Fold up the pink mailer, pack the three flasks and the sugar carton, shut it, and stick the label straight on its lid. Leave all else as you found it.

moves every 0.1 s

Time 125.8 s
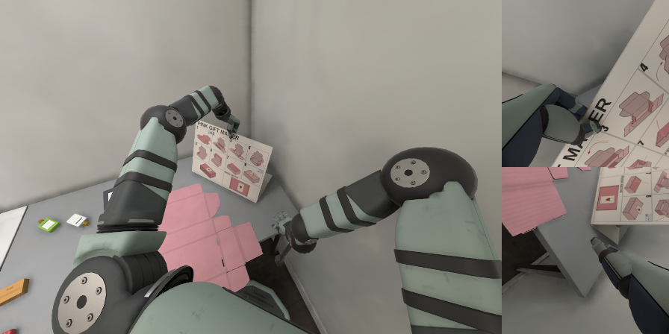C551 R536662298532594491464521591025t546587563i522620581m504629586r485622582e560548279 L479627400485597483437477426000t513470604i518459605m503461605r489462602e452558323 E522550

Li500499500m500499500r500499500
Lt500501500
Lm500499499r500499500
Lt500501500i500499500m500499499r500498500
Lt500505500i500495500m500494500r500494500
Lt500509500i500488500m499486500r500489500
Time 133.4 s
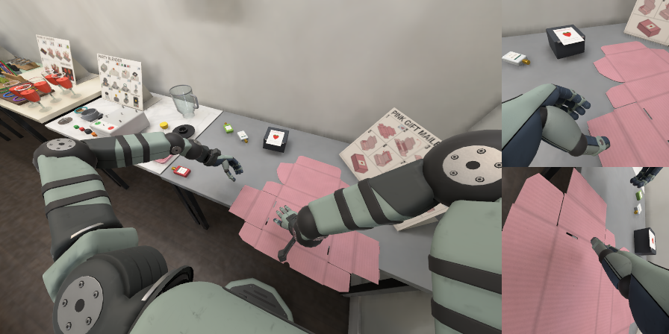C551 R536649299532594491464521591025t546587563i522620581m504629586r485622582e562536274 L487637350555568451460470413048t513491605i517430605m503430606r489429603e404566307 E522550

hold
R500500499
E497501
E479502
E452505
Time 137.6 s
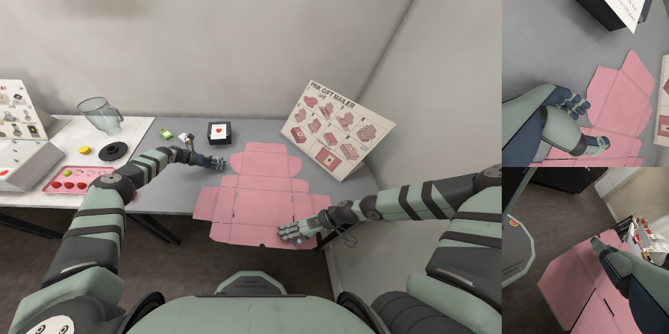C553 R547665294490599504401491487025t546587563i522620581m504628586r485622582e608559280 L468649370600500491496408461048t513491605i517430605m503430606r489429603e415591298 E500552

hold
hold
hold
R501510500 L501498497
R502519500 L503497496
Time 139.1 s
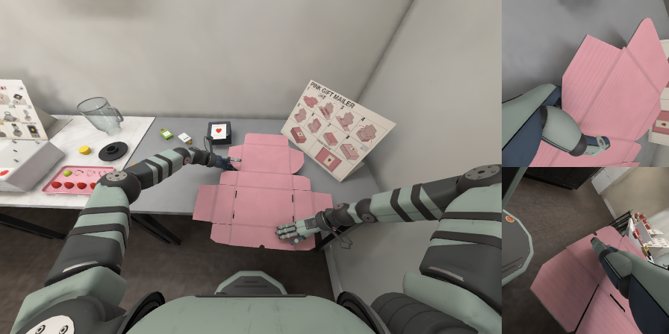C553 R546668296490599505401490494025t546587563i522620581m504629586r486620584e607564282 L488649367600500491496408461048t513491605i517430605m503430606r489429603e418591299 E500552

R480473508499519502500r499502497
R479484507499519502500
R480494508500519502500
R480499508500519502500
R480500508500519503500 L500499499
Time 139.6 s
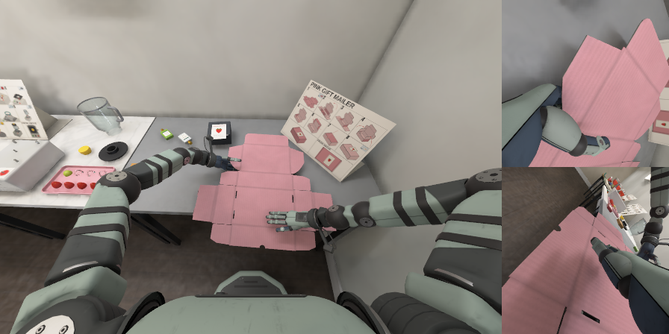C553 R536663301489599507404487525025t546587563i522620581m504629586r485620584e609564280 L488648368600500491496408461048t513491605i517430605m503430606r489429603e419591299 E500552

R480500507500519503500
R480500507501519502500e495515509
R480500508501519502500e492516511 Li501501500
R480500508500519502500e488516513
R480500507500519502500e485515516
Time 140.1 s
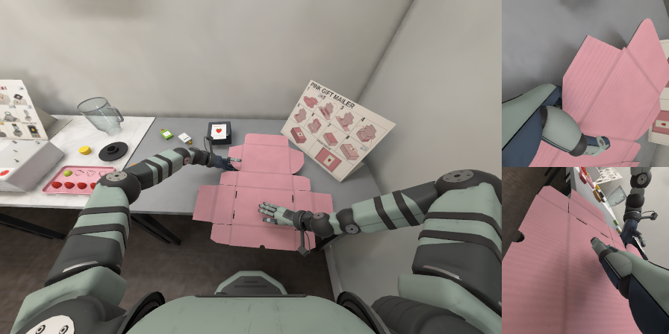C553 R525663306488599511422483560025t546587563i522620581m504629586r485620584e605572285 L488649368600500491496408461048t513491605i518430605m503430606r489429603e419591299 E500552

R480501508501519502500e482517516
R482505508501517502500
R488514507500512502500
R495524505500506501500 Li499500500
R499527502
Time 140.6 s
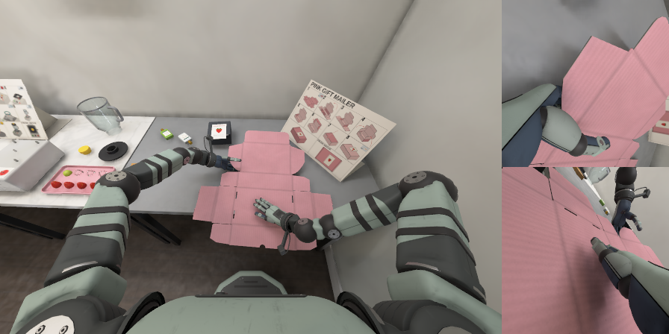C553 R518669310487598515438480576026t546587563i522620581m504631583r485622582e597582292 L488648368600500491496408461049t513491605i518429605m503430606r489429603e419591299 E500552

R502524500r500500499 L501498498501500500500
R502518498m500498503 L501493494508500500500
Rm500497504r499496504 L500487489515500499500i500502500m500502499r500501499
R502511498r499496504 L500484486519500498500i500503500
Rm499495506r499495505 L499484484520501498500r501502499
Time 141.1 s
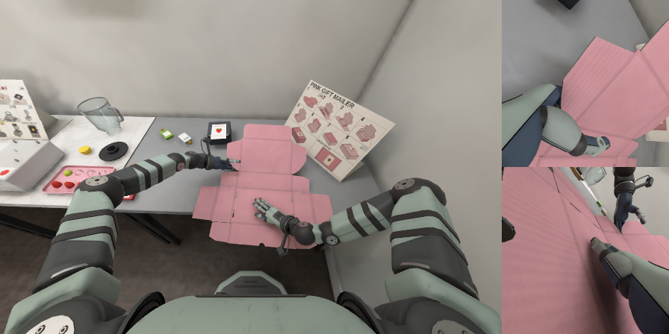C553 R518672311484597519438475575029t546587563i523624577m504634579r486625578e596588292 L488643364600500491495419442050t513491605i518429605m503429605r489429602e410590296 E500552

Ri500496505m499493509r499495505 L499485483520501498500m501503500
R502510497i499495506m499492510r498494505 L499487483520500498500t500501500e479506483
Rm499491511 L499488481520500498500r500501500
Ri499495507m499492509 L499489479520501498500
Ri499494507m499492510r498495503 L499490477520501499500r500501501
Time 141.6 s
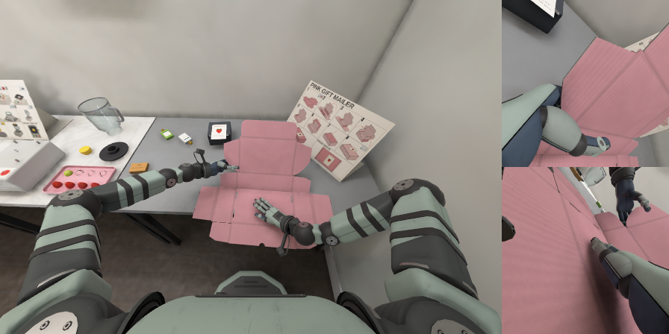C553 R518673312484597519438475574029t546587563i523624577m504633580r485624578e596589292 L487638356600500491493442419050t513492605i518430605m504429605r490429602e399592288 E500552

Ri499493508m499491510r498494505 L499492477519500499500t500501500i499501500m499501500r500500501
Ri499492509m499491511 L499494476519501499500i499500500
Rm499490512r499494507 L499496475520501499500t500501500m499500499
Ri499492509m499487514r499494507 L498498473520501499500t500501500
Ri500491509m499488513r499494508 L498499472520501499500t500502500i500499499m500500499r499500500
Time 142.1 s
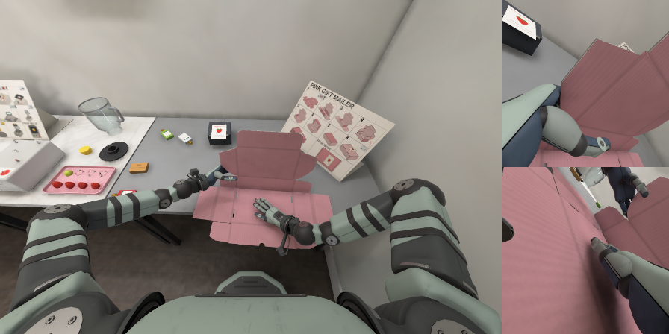C553 R518672312484597520438474574028t546587563i522622579m504632582r485622579e596589292 L486635342600502491491478403051t513493605i517429605m503428605r490427603e393595280 E500552

Ri500491510m499488513 L498502470519501500500t500504500i501495500m500497500r499497500
Ri499491510m499487514r499494507 L498504467519500501500t500502500i501497500m500499500r499499500
Ri499491509m499486514r499494507 L498508463518500502500t500504500i501494500m500496500r500497500
Ri499491509r499494507 L498512460517500504500t500501500i500497500m500498500r500500499e493512482
Rm499485514r500493508 L498517460516500505500t500505500i500495500m500494500r500498499
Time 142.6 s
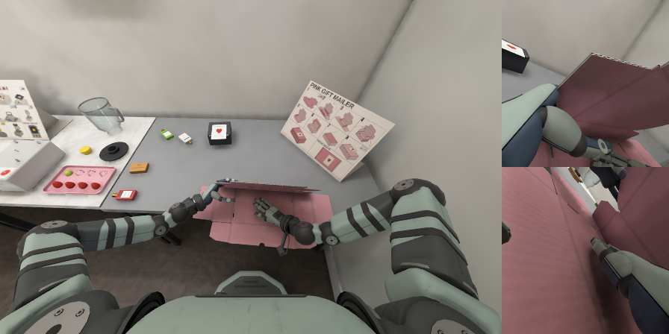C553 R518672312483596520438474574026t546587563i523621581m504630584r485621581e596589292 L485639324599510493492511401061t513496605i518423605m503424605r489420602e389601272 E500552

L498519464513500505500t500506500i500495500m500494500r500497500
Ri499492508 L500512477508500503500i500497500m500496500
Ri499492508m498486513r499494507 Li500498500
Rm498486513 L502500498r500503501
Rr499495506 Lr500505501
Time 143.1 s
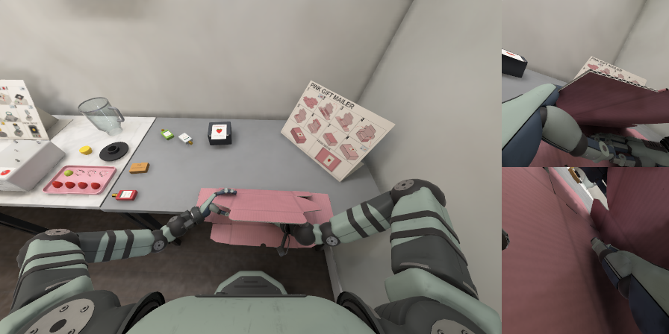C553 R518672312483596521438473574025t546587563i523620582m505629585r485621583e596589292 L484644316599513494491521403071t513502605i518419605m503419605r489414602e389604269 E500552

L503497503499500501500t500498500i500501500m500502500r500502501
Ri498493507m497485514r499495505 L504488520493500498500t500495500m500506500
L505478538486501495500t500494500
Rr498496504 L505480547482500495500m500505500r500501500
Rr499495505 L505486548480500496500t500496500m500499500r500499500
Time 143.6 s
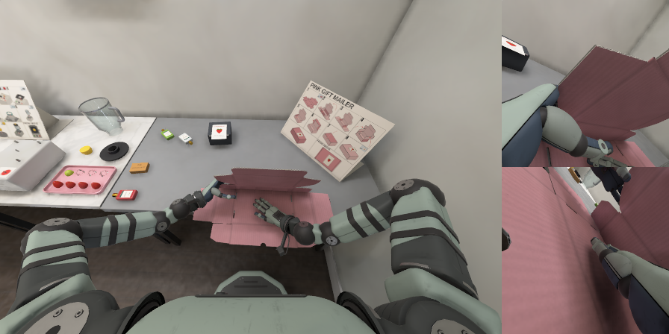C553 R518672312483596521438473574025t546587563i523620582m504630585r485622582e596589293 L485637331599505491491501400062t513497605i518420605m503425605r490416602e390600274 E500552

Ri498493507 L504492540480499498500t500496500r500499500
Rr499495505 L502496532480499500500t500496500e505490512
Rm497484514 L502498527480499501500i500503500m500502500e505491511
Ri498494507 L502499527480499501500t501486499i499510501m500506500r500502500e507491512
L502502527480500501500t502471494i499519500m500512499r500504501
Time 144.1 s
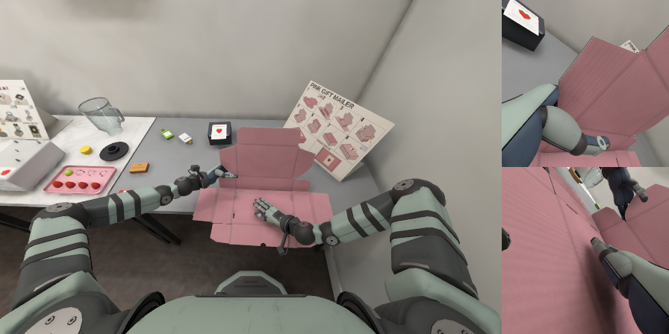C553 R518672312483596521438473574025t546587563i522620582m504629585r485621582e596589292 L487635347600501491492465407048t513487604i517426606m503426605r490416602e394595281 E500552

Rm497484514 L502506526480500501500t503460487i499525497m500515498r500506501
Ri498492508 L502509525480499501500t499510501i500501500m500502501r500512500
Rm497484515 L500511522482500502500t498519504i501496500m500500501r500513500
Rr499496504 L490514511488505502500t498528506i501489501m500494501r500508499
Ri498492507 L479519498496511501500t499517501i501492500m500493500r500499499
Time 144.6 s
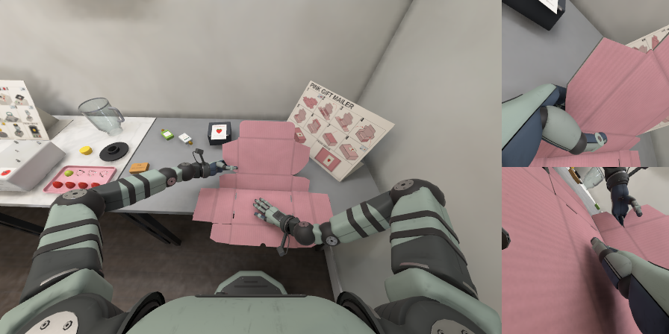C553 R518672312483596521438473574025t546587563i522620582m504629585r485621582e596589292 L484641356599500486489440421043t512487604i518432605m503432605r490430603e400593289 E500552

Ri498493507 L470521488503515501500t500513500i500490500m500491500r500493499
Ri498494506m497483515 L467520482507517500500t500512500i500489500m500489500r500490500
Ri498495505 L468518479508517500500t500512500i500489500m500489500r500489500
L473514476507514500500t500512499i500489499m500489500r500491500
L487501473504506502500t500510499i500491499m500490500r500490500
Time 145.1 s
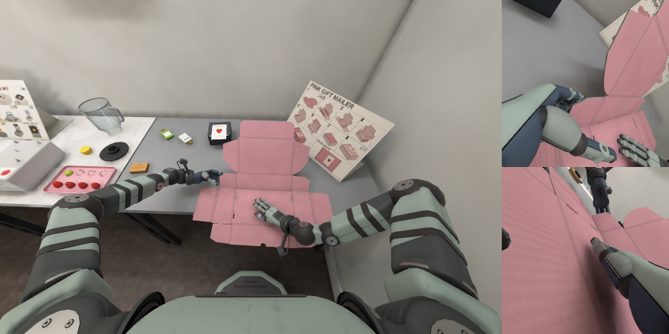C553 R518672312483596521438473574025t546587563i522620582m504630585r485621582e596589292 L469650345592504460468448421078t512506604i518415605m503416605r489416602e399595287 E500552

Rm497483514 L500490470502499503500i500494499
Ri499495505 L510484470501495504500i500497499
Rr499497504 L518485473500493505500
Rm497483515 L526487479500491506500
Rm497482515 L532489485500489507500e494496493
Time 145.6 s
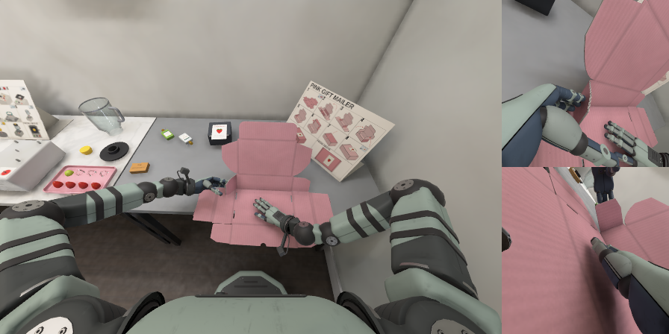C553 R518672312483596521438474574026t546587563i522620581m504629584r485622582e596589292 L475644333595512470480447417081t512510603i517412604m503410605r489410602e389586278 E500552

Rr500497503 L536493494501488507500e502500503
Rm497482516r500496504 L537497503501489507500e511502514
Rm497482516r500497503 L537500510501489507500
Rm497481516r500497502 L534504514500489507500
Rm497481516r500497503 L531509518500489507500
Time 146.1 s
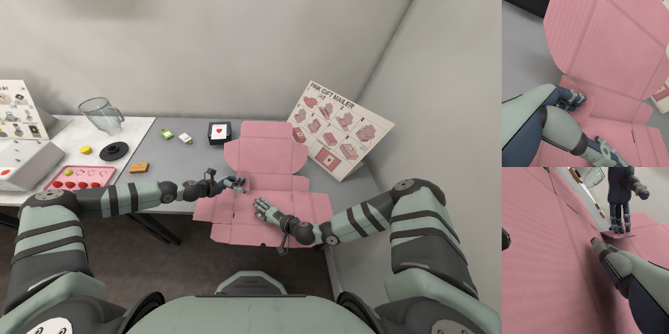C553 R518672312483596520438474574026t546587563i522620581m504630584r485622582e596588292 L495643335596526492507447415081t512510603i518413605m503411605r489410602e394586285 E500552

Rr500496503 L525511520501490506500i500498499
Rr500496504 L515508513
Rm497481517 L506504506500498501500
Rr500498503 Lr500498499
Lr500498499
Rm497480517r500497504
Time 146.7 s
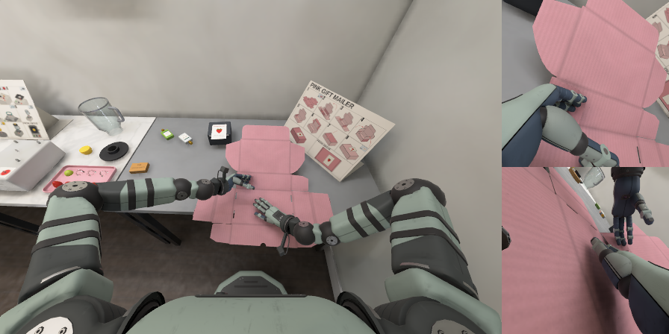C553 R518672312483596520438474574026t546587563i523620581m504630585r485622582e596588292 L500646340595530500516448416081t512510603i518415605m503411605r490411602e402588291 E500552

Lr500498499
hold
Lr500497499
L499501501
Rr499496504
Rm497479517
Ri498496505 L500501501
Lr499497500
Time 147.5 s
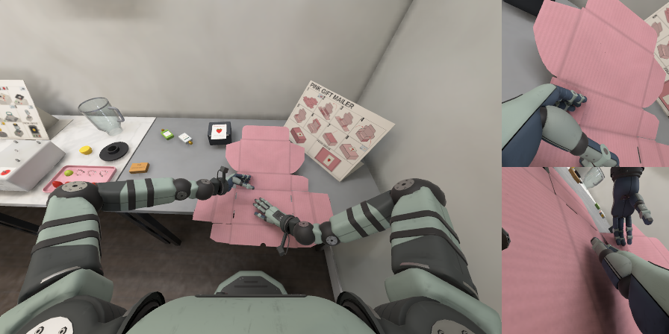C553 R518672312483596521438473574025t546587563i523620582m504629585r485621582e596588293 L500646340595530499516448416081t512510603i518415605m503411605r490411602e402588291 E500552

hold
hold
Ri499495505r500497503 Lr499497499
hold
hold
Ri499496504m496479517
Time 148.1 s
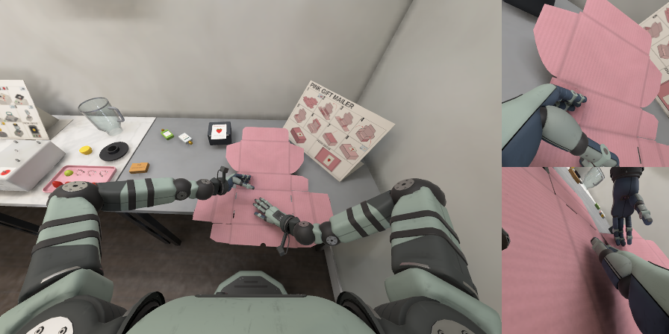C553 R518672312483596521438473574025t546587563i523620582m504629585r485621582e596588293 L500646340595530499516448416081t512510603i518415605m503411605r490410602e402588291 E500552

L495498497500501499500
L481492486500506496500r499498499
Ri498496504 L466487476499511494500
L455488474499512493500
R504510496493499494500 L458493474500509493500r500502500
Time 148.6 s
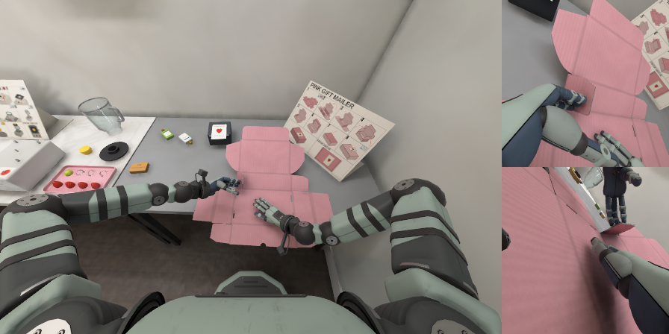C553 R518672312483596521438473574025t546587563i522620582m503629585r485621582e596588292 L485641331597522486500447415081t512510603i518415605m503411605r489408601e391585281 E500552

R505498499493496494500i499497503 L478501467503504492500r501502501
R505488502493492494500m497479517r500497503 L498507460506500490500
R506490506494486495500i500499501r500500501 L507509456508498490500e491522477
R507496508496482495500i501502498r500503498 L507509454508497490500e495525479
R507500509497481496500i501503497m500489507r500503497 L507509454508497490500
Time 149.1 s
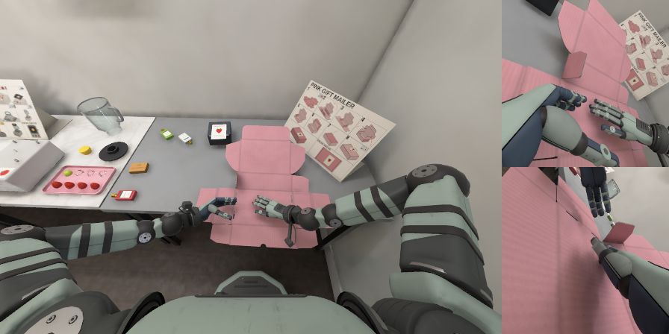C553 R519666315485598514422480559018t546587563i522618584m500617597r485621583e597576293 L484644309599506489493458410081t512510603i518415605m503411605r490410602e383592266 E500552

R506501511497480496500m500495504 L507510455508498489500
R506502512497480496500m501498502 L507509457508498489500
R506502513497480496500m501500500r501500500e490489506 L506510457507498489500
R505501512497479496500m502501499r500499500e490490506 L506510456507497490500
R505500512498479496500m502500500 L506510455507497490500
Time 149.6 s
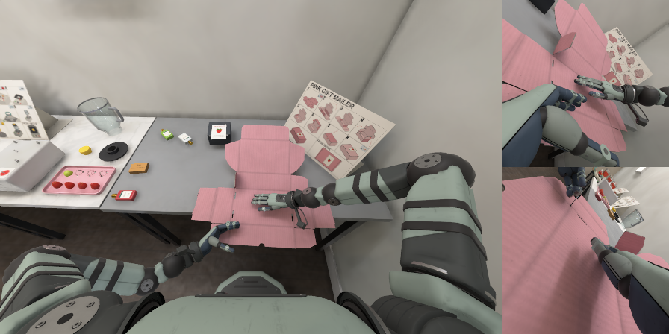C553 R521666322485599506405484528020t546587563i522620582m501618595r485618586e594569294 L487649285599489494491473404081t512510603i518415605m503411605r490410602e385606260 E500552

R505499512498480496500m503502498 L507510456507497489500
R505499512499480496500m503503498r500504495 L508513458507498490500e518537482
R504498512499479497500m503504497 L510519461507498491500
R504497511499480497500m503504497 L511526468506498493500
R504497512499480498500m501504496 L514534480503499495500
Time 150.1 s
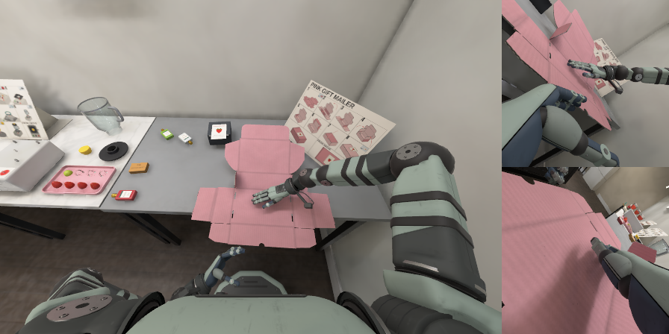C553 R523665328489599500401489492023t546587563i522620582m505624591r486619585e585566299 L491658266596474495491485401081t512510603i518415605m503411605r490410602e396626251 E500552

R504500512499481498500m499505495 L515537494
R503507509499486498500m499504495 L512529508
R502513505500491499500 L509519517
R502519501500495500500m500501498 L506508523
R502520499 L503501522
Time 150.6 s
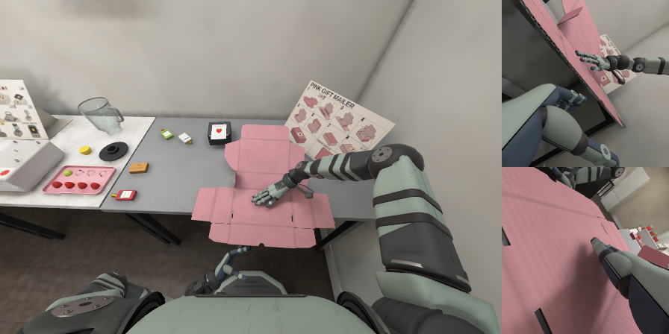C553 R524669332489599498405488472028t546587563i522622579m504632581r486623581e577571303 L496669273596473495491486401081t512510603i518415605m503411605r490410602e407635250 E500552

R501517497m500499502 L501499513
Rm500498504r499498501
Ri501497504m500496506r500496504
Rm500493509
Ri501496505m500492510r500495505
